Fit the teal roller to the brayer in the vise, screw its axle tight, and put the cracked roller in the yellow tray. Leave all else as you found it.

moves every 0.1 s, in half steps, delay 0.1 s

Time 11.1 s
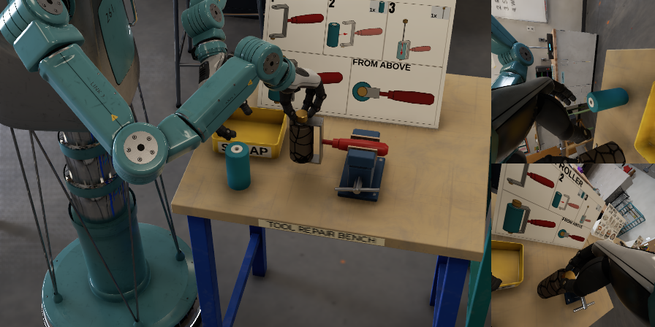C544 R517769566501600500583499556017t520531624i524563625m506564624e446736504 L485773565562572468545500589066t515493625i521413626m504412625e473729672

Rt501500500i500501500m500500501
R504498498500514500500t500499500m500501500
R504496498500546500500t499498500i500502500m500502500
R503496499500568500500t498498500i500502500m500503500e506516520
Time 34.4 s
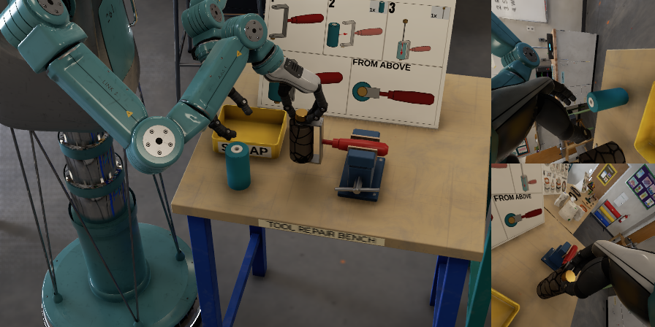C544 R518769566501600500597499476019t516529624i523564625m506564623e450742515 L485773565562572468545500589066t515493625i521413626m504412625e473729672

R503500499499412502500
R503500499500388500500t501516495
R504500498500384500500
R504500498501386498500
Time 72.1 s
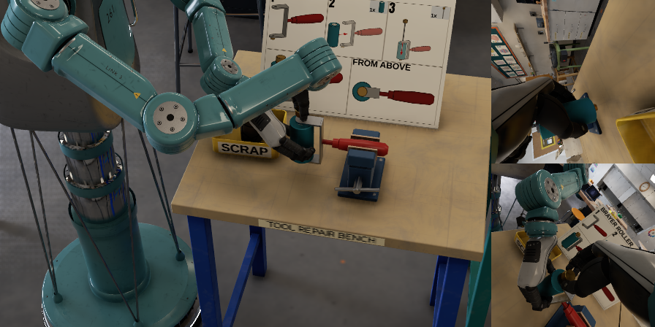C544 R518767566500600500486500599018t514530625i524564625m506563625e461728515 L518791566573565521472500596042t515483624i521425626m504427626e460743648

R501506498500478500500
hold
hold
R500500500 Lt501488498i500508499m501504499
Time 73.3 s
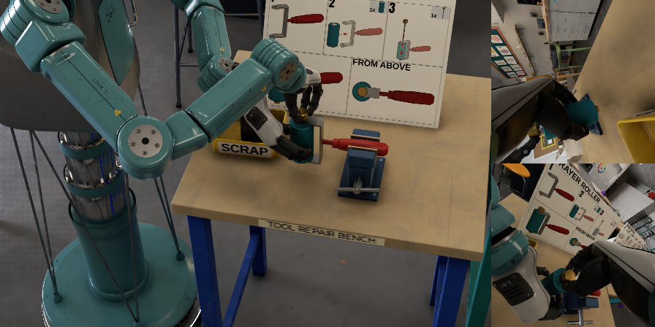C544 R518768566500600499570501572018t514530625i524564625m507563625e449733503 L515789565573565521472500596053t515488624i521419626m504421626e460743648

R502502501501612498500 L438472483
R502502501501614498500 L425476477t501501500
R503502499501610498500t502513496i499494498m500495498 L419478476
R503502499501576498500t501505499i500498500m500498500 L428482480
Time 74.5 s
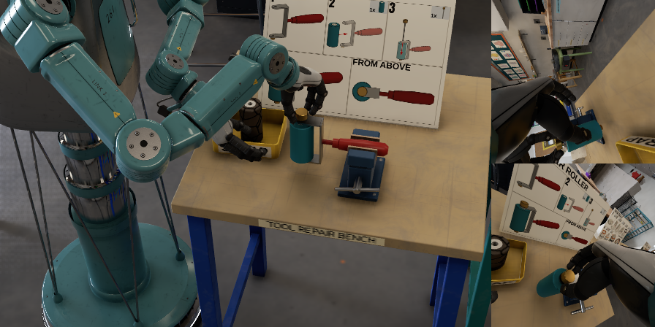C544 R518768565500600499564501577034t514522624i524571625m507570625e449732503 L492781558573565521472500596066t515494624i521413626m504412626e455747644

R502498501503390499500t501500500
R501500503500388500500
R501502503500386500500t501501500 L500500500
R501502503500386500500t500506500i500495500m500494500
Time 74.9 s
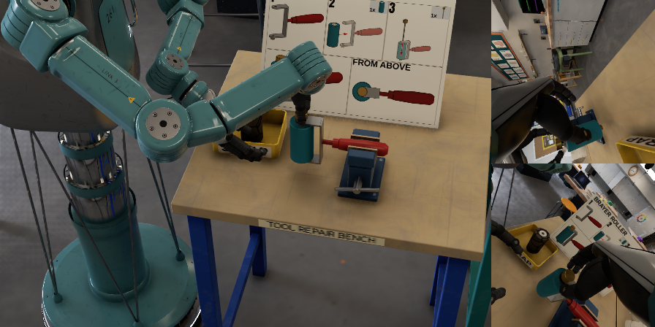C544 R518768566501600500499500600034t515522624i524571625m507571625e457729509 L492781558573565521472500596066t515494624i521413626m504412626e456747644

R500504500498386499500t500511500i500489500m500490500
R500502500498418499500t500503500i500499500m500499500
R500498500497462501500t501508498i499498499m499498499
Rt501512496i499496498m499497498
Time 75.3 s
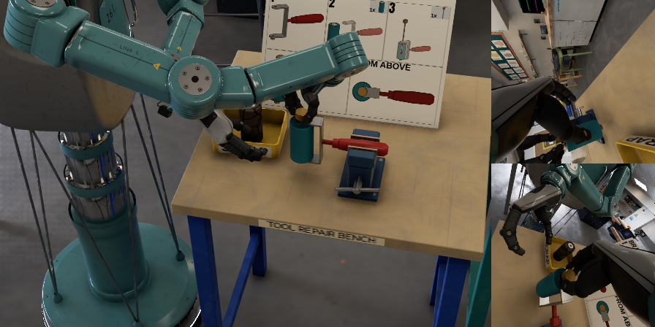C544 R518769566501600501437499577023t515528624i524566625m507566625e469721528 L492781558573565521472500596066t515494624i521413626m504412626e455747643

R498500499t501513496i499494499m500494498
Ri499493499m500494498
Rt501511497m500494498
R500500500500514500500t502514496i499493498m500493498
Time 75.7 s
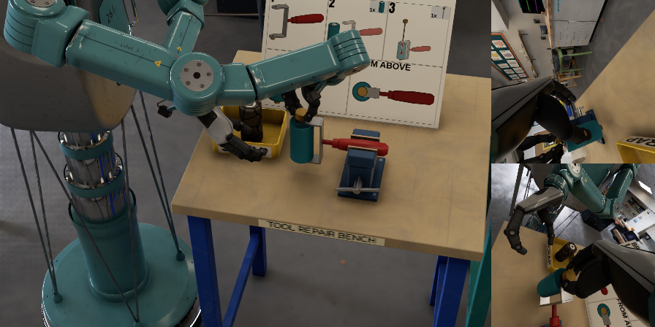C544 R518768566500600500436500577019t515531623i523565625m506564624e470720529 L492781558573565521472500596066t515494624i521413626m504412626e455747644

R500502500500556500500
R500502500500594500500t502515496i499492498m500493498
R499502497501612498500e432542400
R501500498503614499500
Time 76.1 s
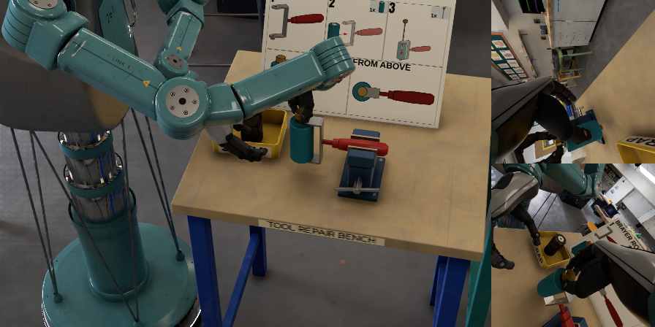C544 R518768566500600499476501597019t515531623i524565625m507564624e464725520 L492781558573565521472500596066t515494624i521413626m504412626e455747644

R500502500503614499500
R500502500503612499500
R500502500503610499500e454532472
R502502501503610499500
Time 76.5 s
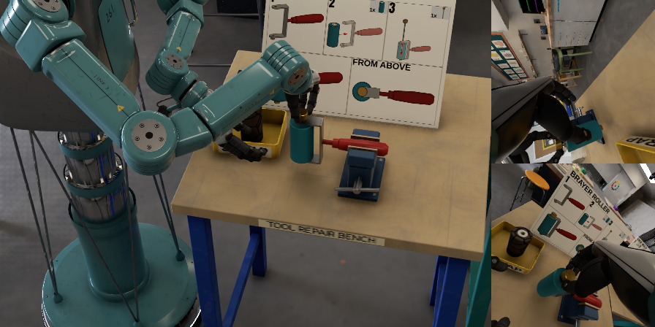C544 R518768565500600499555501584018t515531624i524565625m507564625e451730504 L492781558573565521472500596066t515494624i521413626m504412626e455746644

R502502501503612499500e482542517
R502502501501612498500
R503502502500614500500
R504500500500608500500t501512496i499495498m500495498e530524565
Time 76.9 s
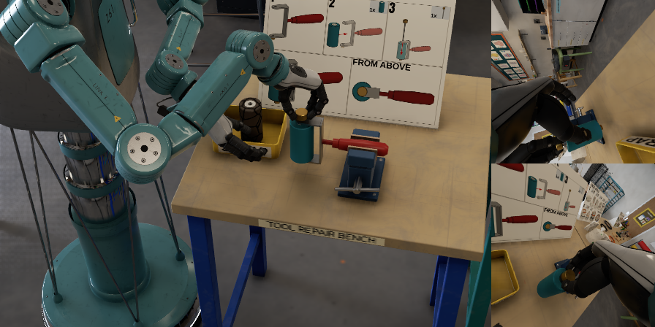C544 R518768566500600500598500519018t515530624i524564625m507563624e447739506 L491781558573565521472500596066t515494624i521413626m504412626e455746644

R504500500498572499500t500504499i500499500m500499500
R504500500498522499500t501500500i500501500m500501500
R503500499498460499500t501500500i500502500m500502500
R501498498498412499500t501500500i500503500m500502500
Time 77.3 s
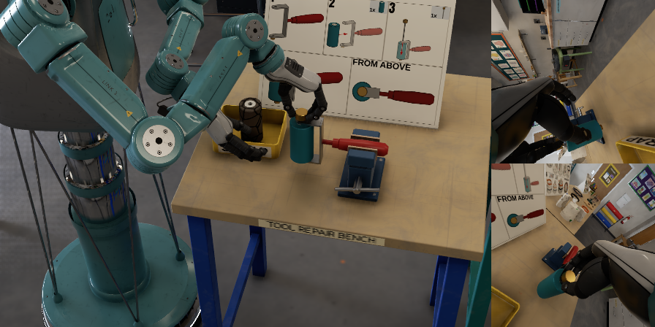C544 R518768566500600500599500489022t515527624i524565625m507564625e450741513 L492781558573565521472500596066t515494624i521413626m504412626e455746644

R501496498498390499500t501499500i500504500m500503500
R501494498500384500500t500496499i500505500m500505500
R503496499500386500500t500495500
R504498498500388500500m500504500
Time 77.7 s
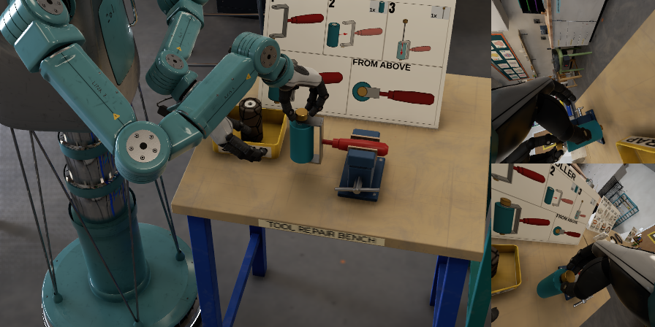C544 R518768566500600499583500556028t515525624i524569625m507568625e447736504 L492781558573565521472500596066t515494624i521413626m504412626e455746644

R504498498500388500500i500501501
R503498499503388499500m500501501
R502500501503388499500
R502502501500386500500t500502500i500498500m500499500
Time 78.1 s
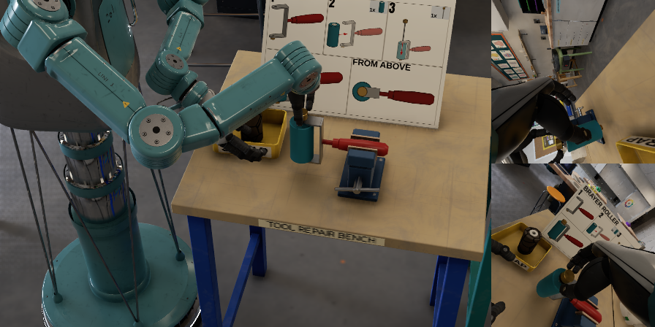C544 R518768566500600500517500599034t515522624i524571626m507571625e454730507 L492781558573565521472500596066t515494624i521413626m504412626e455746644

R502504501498384499500t500507500i500494500m500494500
R499504502498388499500t500510500
R499502502498422499500t500504500i500494500m500495500
Rt500504500i500494500m500495500
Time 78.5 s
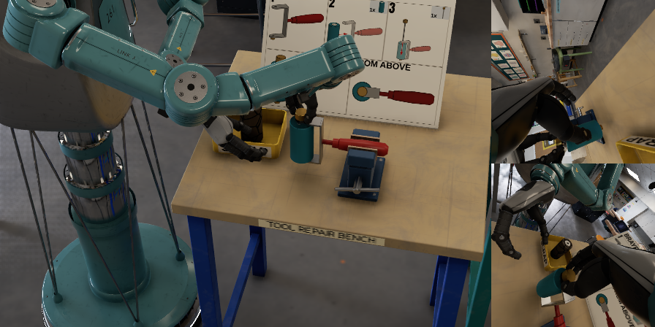C544 R518769566501600501438499579022t515528625i524566626m507566625e469720528 L492781558573565521472500596066t515494624i521413626m504412626e455746643

Rt500502499i500498499m500499499
R499500497497502501500t501510497i499495498m500497498
R501502498497536501500t501516495i498492497m499494497
R501500498500582500500t502517495i498491497m499492497
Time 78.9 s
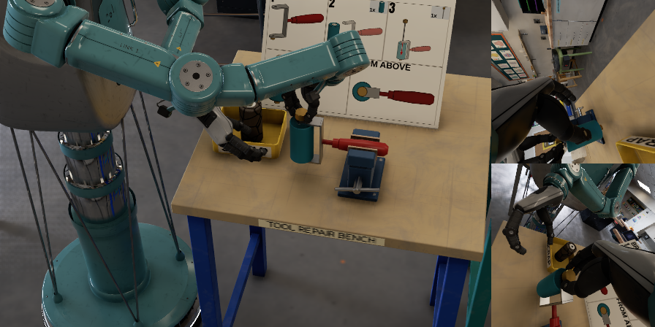C544 R518769566500600500438500579020t515530624i524565625m507564625e470720529 L492781558573565521472500596066t515494624i521413626m504412626e455746643

R499498497501608498500i498490497e434544397
R501500498503614499500t502516495
R500500500502614501500
R500498500503612499500
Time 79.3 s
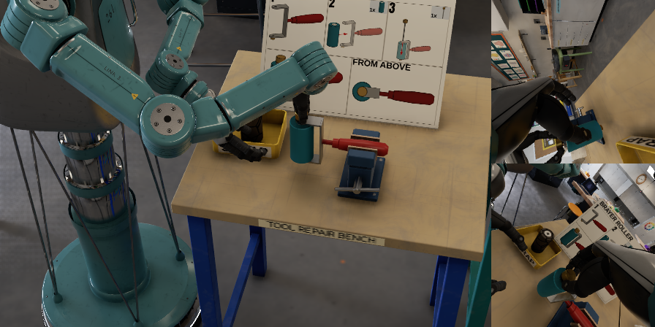C544 R518769566500600499520501598018t515531624i524565625m506563624e455729508 L492781558573565521472500596066t515494624i521413626m504412626e455746644

R500500500503608499500e447530463
R502500501503608499500
R502500501502612501500
R502500501503614499500e495538527
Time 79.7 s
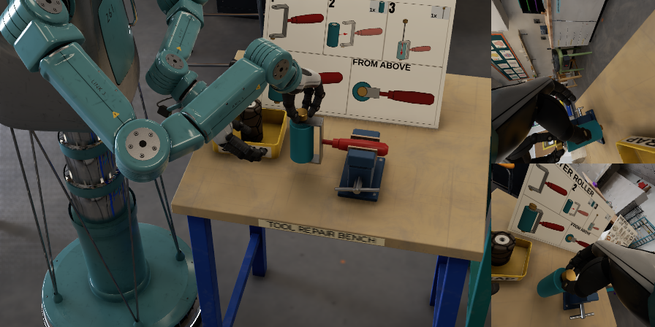C544 R518769566500600499584500554018t515530624i524564625m506563624e447735503 L492781558573565521472500596066t515494624i521413626m504412626e455746644

R502500501501614498500
R502498501500614500500t502516495m500495498e527532568
R504498500500588500500t501508498i500496499m500498499
R504498500498544499500t501500500i500501500m500501500
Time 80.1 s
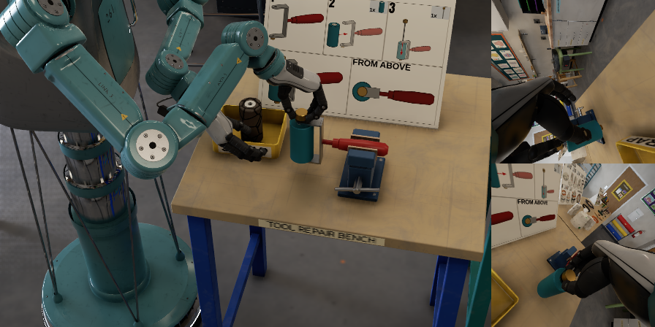C544 R518769566500600501599500487018t514530624i523564625m506563624e449741511 L492781558573565521472500596066t515494624i521413626m504412626e455746644

R503498499498486499500t501500500i500502500
R503498499499428502500t501500500i500503500m500502500e486472447
R501498498499394502500t501500499i500503500m500503500
R499496497499386502500t500498499i500504500m500504500
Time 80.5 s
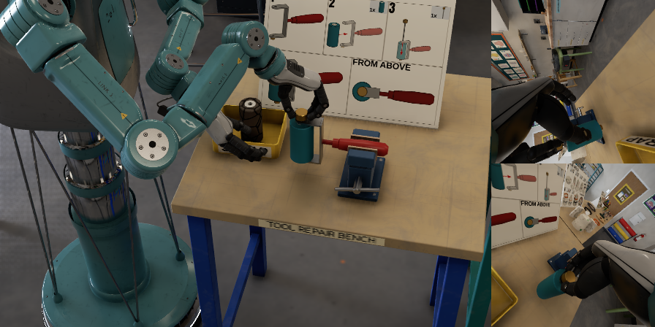C544 R518768566501600500598499520024t515527624i524566625m506565624e448738507 L492781558573565521472500596066t515494624i521413626m504412626e455746644

R501496498499386502500t500496499i500505500m500505500
R503498499500386500500t500496500m500505500
R501500498502388501500m501503501
R501500498502390501500m501502501
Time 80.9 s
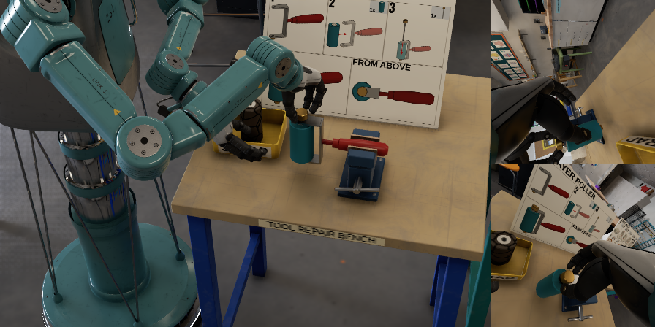C544 R518768566500600499553501585033t514523624i524571625m506570625e450731503 L492781558573565521472500596066t515494624i521413626m504412626e455746644

R502500501500388500500t501499501
R502502501500386500500
R502504501500386500500t500504500i500496500m500495500
R499504502500386500500t500510500i500490500m500490500
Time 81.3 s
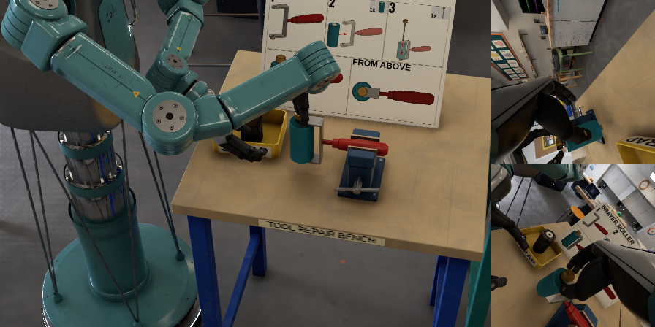C544 R518769566501600500474500597033t515523624i524570625m507570625e463725517 L492781558573565521472500596066t515494624i521413626m504412626e455746643

R499502502499406502500t500504500i500499500m500498500
R499498502497448501500i500499500m500499500
Rt500502499i500497499m500498499
Rt501510498i499493499m499493499
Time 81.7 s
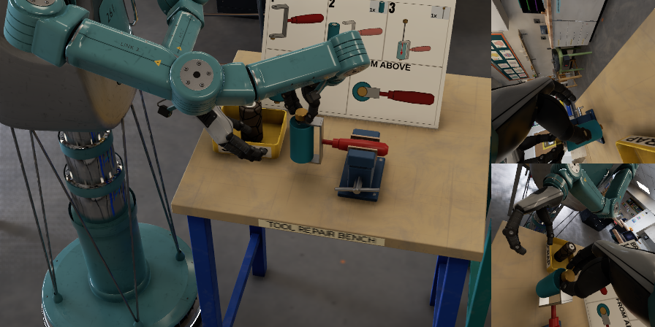C544 R518768566500600501436500577024t515527624i524567625m507566625e470720529 L492781558573565521472500596066t515494624i521413626m504412626e455746643

R499502497t501516496i499491498m499491497
R501502498500506500500t502517495i499491498m499491497
R501502498500542500500t502517495i499490497m500491496
R501502498500586500500
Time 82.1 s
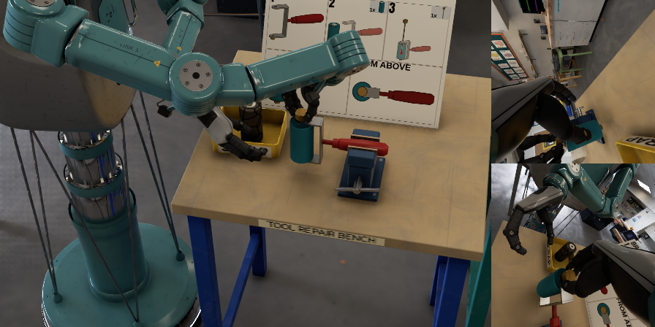C544 R518769566501600500439500579018t515530624i524564625m506563625e470720529 L492781558573565521472500596066t515494624i521413626m504412626e455746644

R501502498500610500500e435544399
R501502498502616501500
R501502498503614499500
R500502500503612499500
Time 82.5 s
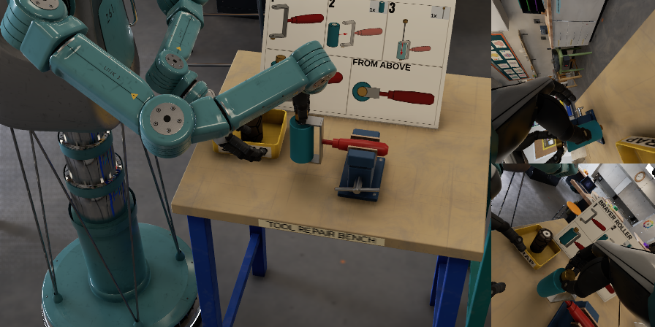C544 R518769566500600499522501598018t515530624i525564625m506563625e455729507 L492781558573565521472500596066t515494624i521413626m504412626e455746644

R500502500503610499500e448532466
R500502500503610499500
R500502500503612499500
R502502501501614498500e494540529
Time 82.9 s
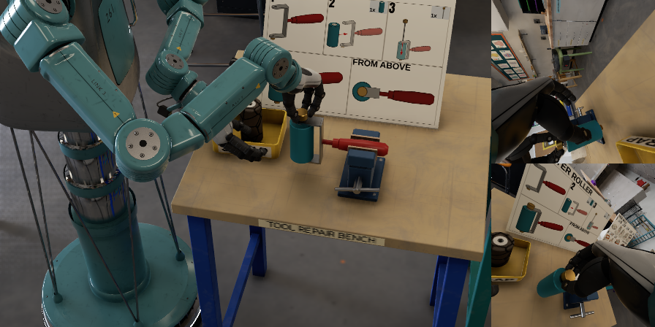C544 R518769566500600500585500553018t515530624i525563625m506562625e447735503 L492781558573565521472500596066t515494624i521413626m504412626e455746644

R502502501501616498500
R502500501501614498500t502515495i498492498m500493498e528532566
R503500502501584498500t501507498i499497499m500497499
R504500500498540499500t501500500i500501500m500501500
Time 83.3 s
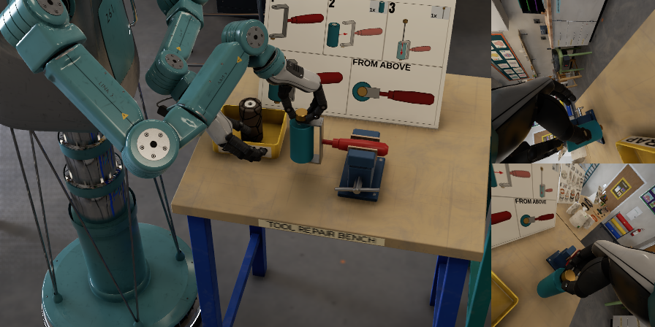C544 R518769566500600500599500486018t515530624i524563625m506562625e449741512 L491781558573565521472500596066t515494624i521413626m504412626e455746644

R503500499498478499500t501500500
R503498499500424500500t501499500i500503500m500502500
R501498498500394500500t501499500i500503500m500503500
R501494498500386500500t500497500i500504500m500504500
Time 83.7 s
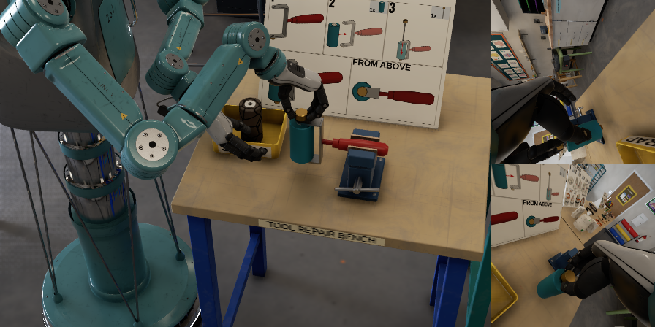C544 R518769566500600500599500512023t515527624i524565625m506564625e449740510 L492781558573565521472500596066t515494624i521413626m504412626e455747644

R500494500500386500500t500496500i500505500m500506500
R502496501503388499500
R503498499503388499500
R503498499503390499500
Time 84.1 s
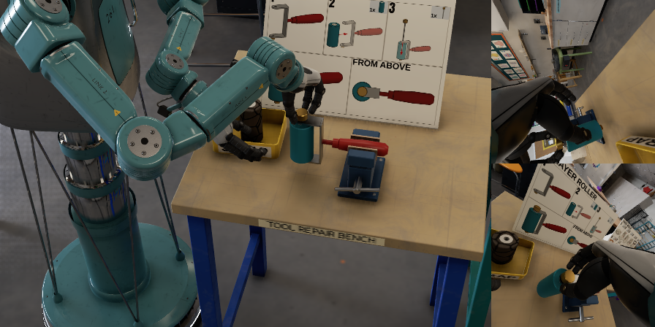C544 R518768566500600499559501580032t515523624i524570625m506570625e449732503 L492781558573565521472500596066t515494624i521413626m504412626e455746644

R502500501500390500500m500501500
R502502501500386500500
R502502501500384500500t500506500i499496500m500495500
R499504502498384499500t500505500i500490500m500490500
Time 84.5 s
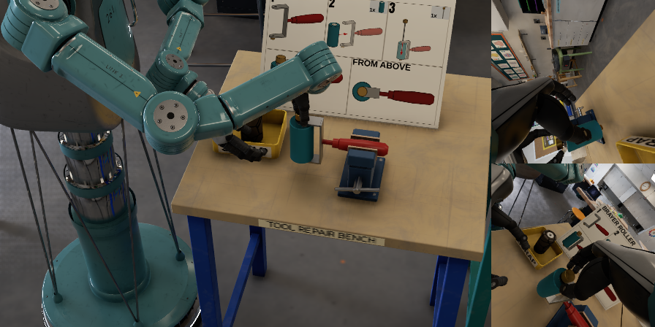C544 R518768566500600500482500598033t515523624i524571625m506571625e460727513 L492781558573565521472500596066t515494624i521413626m504412626e455747643

R499502502498410499500t500505500m500493500
R500500500498454499500t500504500i500496500m500495500
Rt500501500i499499500m500499500
Rt500507498i499496499m500497499
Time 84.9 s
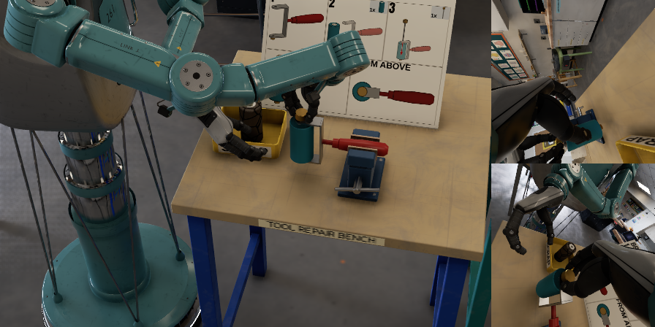C544 R518769566501600501436500576021t515528625i524565626m506564626e470720529 L492781558573565521472500596066t515494624i521413626m504412626e455746644

R501502498497524501500t501513496i498492498m500493497
R501502498499570502500t502517495i498489497m499491496
R499502497500604500500e439542400
R499500497501614498500t502517495i498489497m499491497
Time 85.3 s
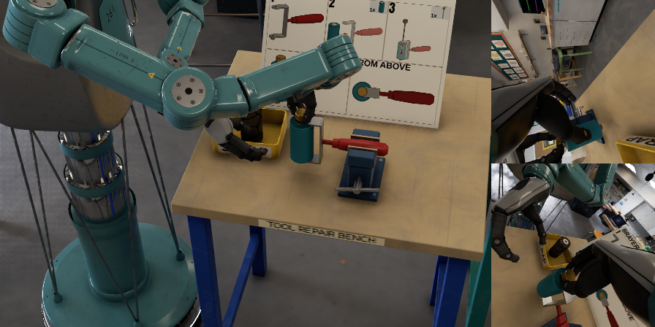C544 R518769566500600500463501593018t515530624i524564626m506563625e467723523 L492781558573565521472500596066t515494624i521413626m504412626e455746644

R501500498503614499500m500491497
R501500498503614499500
R500502500503612499500e444528454
R500502500503610499500e457536478
